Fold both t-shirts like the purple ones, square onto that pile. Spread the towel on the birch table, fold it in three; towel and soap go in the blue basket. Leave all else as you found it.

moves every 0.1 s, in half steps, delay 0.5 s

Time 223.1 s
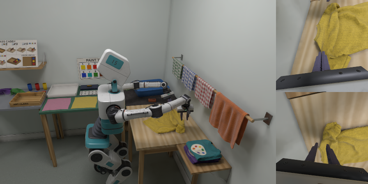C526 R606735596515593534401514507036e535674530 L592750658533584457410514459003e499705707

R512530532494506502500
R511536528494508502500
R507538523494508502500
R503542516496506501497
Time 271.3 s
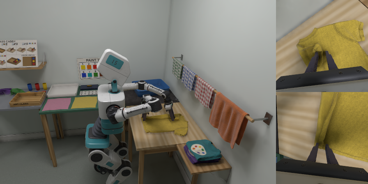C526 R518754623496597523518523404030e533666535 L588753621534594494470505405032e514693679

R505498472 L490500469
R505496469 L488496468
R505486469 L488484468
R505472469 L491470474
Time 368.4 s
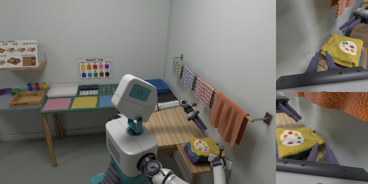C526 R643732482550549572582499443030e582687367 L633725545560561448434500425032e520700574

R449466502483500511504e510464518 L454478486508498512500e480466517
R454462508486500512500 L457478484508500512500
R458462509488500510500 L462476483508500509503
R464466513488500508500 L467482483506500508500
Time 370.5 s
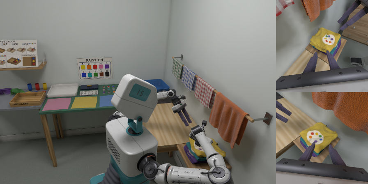C526 R613716491543579544570502428060e587663386 L600711545550576458435500424040e499689591

R499506530492530512510
R498508525492530512500 L500500500
R498512523493530511500
R501522520495524507500
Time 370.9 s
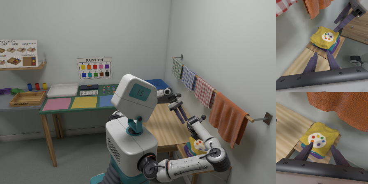C526 R612717500544585529552503415078e590655405 L594710551550574456434500425040e493691594

R503534519498516504500
R503544516501512504500
R503548513500510503500e502514524
R504544507500506500500
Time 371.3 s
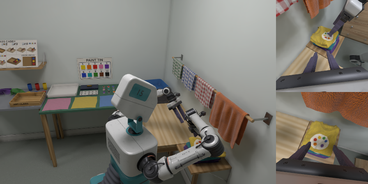C526 R612718506541590514531501405098e589652422 L593710552550574456433500425040e492691594

R500536503501502502500
R500530500501502502500
R500528500
R498524501
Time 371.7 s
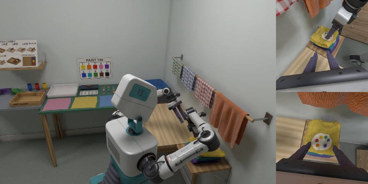C526 R612725511538592506516500401098e589655432 L593710552550575456433500425040e492691594

R500518500500498500509
R497510500
R494504500500496500513
R492502499500494500500
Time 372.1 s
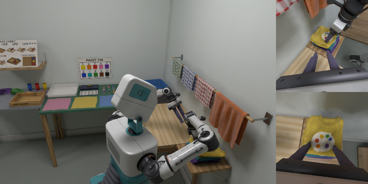C526 R613734511537593505512500401098e590658435 L593710552550575456433500425040e492691594

R493500501500494500505
R493500501500494500500
R493502501500494500504
R493502501500494500500
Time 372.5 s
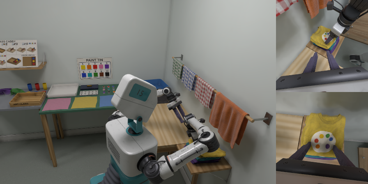C526 R612738512537593505513500401106e591659435 L593710552550575456433500425040e492691594

R492502499500494500500
R492502499500494500500
R493500501
R496500501500498500500
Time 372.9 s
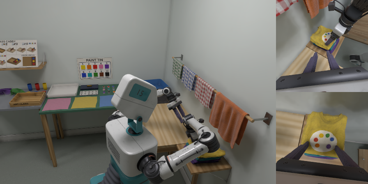C526 R611738512537593507518500402116e591659434 L593710552550574456433500425040e492691594

hold
hold
hold
hold
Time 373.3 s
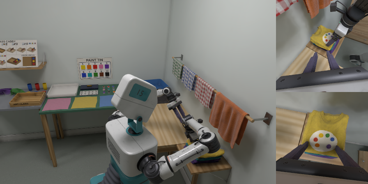C526 R609738512537593508522500402120e591659433 L593710552550574456433500425040e492691594

hold
R500484500 L494498505500498500505
R500466500 L488496510500494500512
R499452498 L483492514499492498500
R497446497500500497500 L482492516500490500520
R492440494500500494500e482468489 L480492517500490500500e471490509
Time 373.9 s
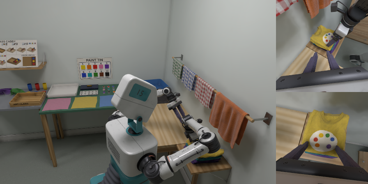C526 R608738512537593509523500403120e591659433 L593710552550575456433500425040e492691594

R482438489500500494500e480464486 L479490518500490500508
R477440483500500494500e480466480 L478490521500490500500
R473442481502500493495 L478492521500490500507
R473446481502500490500 L479492518498490501500
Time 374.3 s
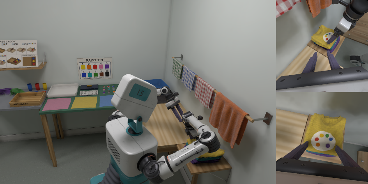C526 R608730512537593509523500403120e590657432 L590709555552574458437500422055e489691595

R474452482502500490490 L480492517500490500505
R477460483501500492500 L483492514500492500500
R481470484502500493500 L488494513500494500500
R489484491 L492498506
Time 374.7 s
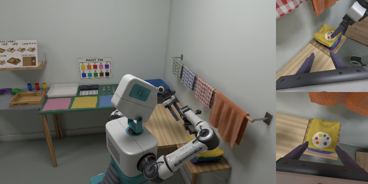C526 R604717509541591510523500403120e586649429 L586707559556574462444500417075e483689597

hold
hold
hold
hold
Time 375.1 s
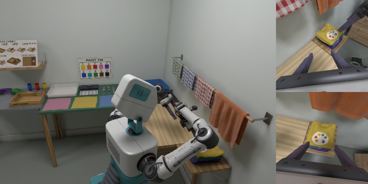C526 R599707505548587511523500403110e582644424 L582705562558574466449500414080e477689598

hold
R502496496500500494500 L499496517500492500500
R503492492501498492500 L496492535500486497504
R505488490502498490500 L492490546500482494500
R507488489504496489500 L492490549500482494506
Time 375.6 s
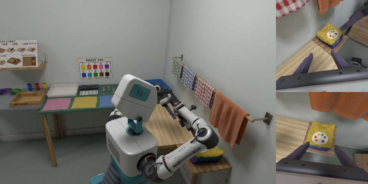C526 R598706504548587512523500403110e581642423 L581705563558574467450500413080e476689598

R508488485505496488500 L490488550500480494500
R510486484505496485500 L489488554500478494500
R510484484505496485500 L487488559500476494500
R507484484504496483500 L484488561500476494505
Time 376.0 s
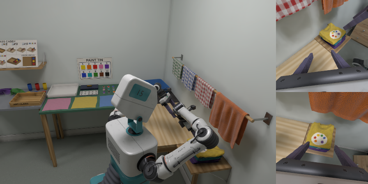C526 R598705503552585513524500403110e581642422 L581704568562573471456501410080e474689599

R509482482504496483500 L482486562500474494500e460496500
R509480482504496483500 L479484565499472493503e459494498
R509482482506496482500 L475484566501472492500
R509482482506496482500e489494472 L475484569502472493503
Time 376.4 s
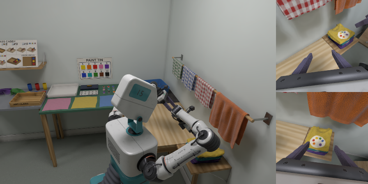C526 R600702500560578518527501404110e580641417 L578702580569570481471503404086e467689599

R509482482505496485500 L472482569502470493500
R509482482505496485500 L470482570501468492504
R509484482505496485500 L467482570501468492500
R508484485504496486500 L465482570501468492503
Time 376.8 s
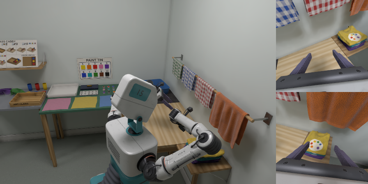C526 R602698496569569523531501405110e579640411 L574698594574567496492503400094e459689599

R507486486504496486500 L462482569501468492500
R505486488504498486500 L460482571501466492504
R504488489504498489500 L459482569501466492500
R503490492501498492500 L458482568501466492500
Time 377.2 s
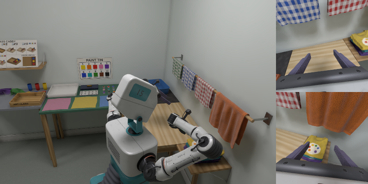C526 R604694492576559528534501406110e577639404 L568694609577562514515504401101e451689598

L456480566501466492500
R500500497502500499500 L455480564502466493500
L451482563505466496500
R500500500500500500500 L447480561507466496503
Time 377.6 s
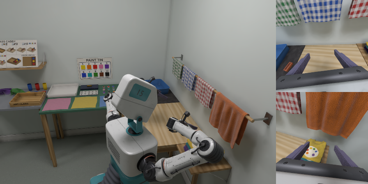C526 R605691489581550532537500407110e577640399 L559690625575557534539502408108e445690597

L438480560507466496500
L435482556506466498500
L432482553507466499500
L428482551507466499500
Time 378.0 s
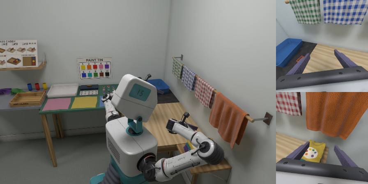C526 R606690488582547533537500407110e576641397 L550686639567552553562500421108e441690596

L424482546506466498500
L421482543506468498500
L422484541506470498500
L420484539506470498500
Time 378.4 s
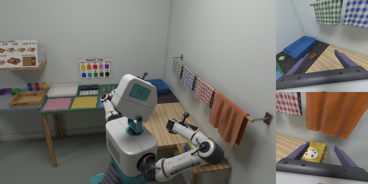C526 R605690488582547533537500407110e576641397 L536682652552548571580502440111e438690595

L420484536506470498500
L421484533506472498500
L422486529504472499500
L426486527504474499500
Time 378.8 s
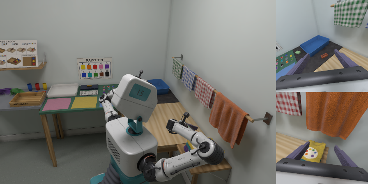C526 R606690488582547533537500407110e576641397 L519678663534544583592503461111e436690594

L429486524504476499500
L429488521504476499500
L435488519504478499500
L441488517504480499500
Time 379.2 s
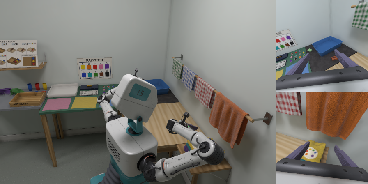C526 R606690488582547533537500407110e576641397 L501674671515539591598502482111e432691593

L445490515504482499500
L454492513504484499500
L472496508
hold
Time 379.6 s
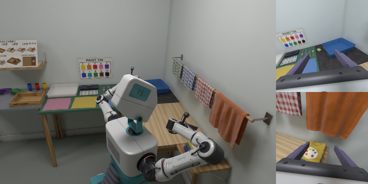C526 R605690488582547533537500407110e576641397 L486671676499536593600501501111e430691592

L500500500
hold
hold
hold
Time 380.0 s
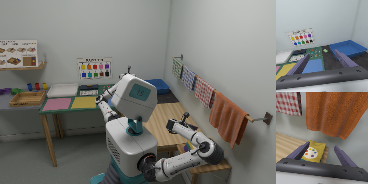C526 R605690488582547533537500407110e576641397 L475669679488534593599500513111e428691591

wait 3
L483498501499492498500
L460498502499486498500
L446496501500482500500
L438496501500478500500
L432496500498476501500
L425496498498474501500
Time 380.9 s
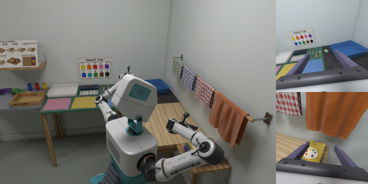C526 R606690488582547533537500407110e576641398 L474669679487534593599500514111e428691591

L420494495499472498500
L416494490499472498500
L415494486500470500500
L413496485500468500500
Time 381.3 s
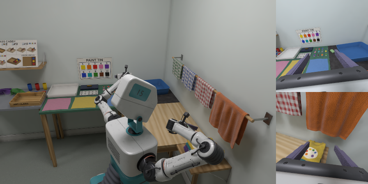C526 R606690488582547533537500407110e576641398 L462669680473535590596500529111e427691591

L414496482500470500500
L412494477498470501500
L414494473497470500500
L420494474499470498500
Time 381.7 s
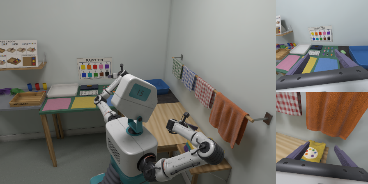C526 R606690488582547533537500407110e576641397 L444667678455536582588500548111e426691590

L421494472500472500500
L426496471500474500500
L431496472500476500500
L438496474500478500500
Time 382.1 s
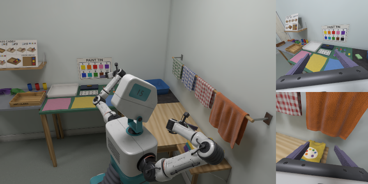C526 R605689488582547533537500407110e576641397 L424666674438536569574500567111e424691589

L447496474500480500500
L456496479500484500500
L477498488500490500500
L492500497
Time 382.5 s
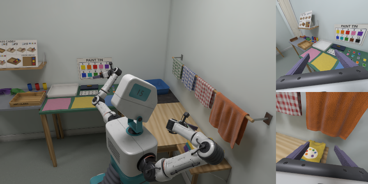C526 R605690488582547533537500407110e576641397 L407665668425537555559500581111e423691588

hold
hold
R503508497504502507500 L519506513496508501497
R506514495507502518496 L535512525490516501500
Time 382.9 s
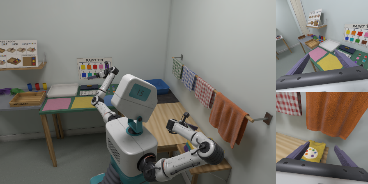C526 R605690488582547533537500407110e576641397 L396664663419538544548500588111e421691587

R506516495510502521500 L542514530488518502500
R503516495510502521495 L543514529490518501497
R502516496508504519500 L548518532487522500500
R503514497510504518500 L553518534486524502500
R503514497511502519500 L552518530488522502500
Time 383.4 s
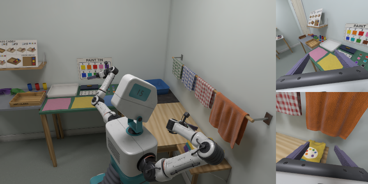C526 R606690488581548533537502407110e577641397 L397665664419538545549501587111e422691588

R502512496511502519495 L548518525490520501497
R502512496511502519500 L550518525488522502500
R502510496511502519500 L557522527487524500500
R502510496513504521500 L562522526487524500500
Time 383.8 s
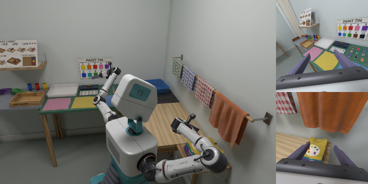C526 R607694487574558535533514407105e579646392 L407668671426542553561509579105e425691589

R500510497514504522496 L562522523487524503496
R502508499514502522500 L563524522487524503500
R503506497514502520497 L563524522488524502500
R502506496514504520500e496520477 L564524519487526500500
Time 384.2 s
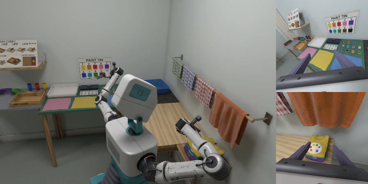C526 R607697486565565539529526408100e581651387 L418672677435546560573517566102e428691591

R502504496515504521500 L567524517487526500496e513498502
R503502497517504523500 L574528516488528502500e513496502
R503502497517504523495 L580530514488530502500e515496505
R505500496517504520500 L577528510487528500500
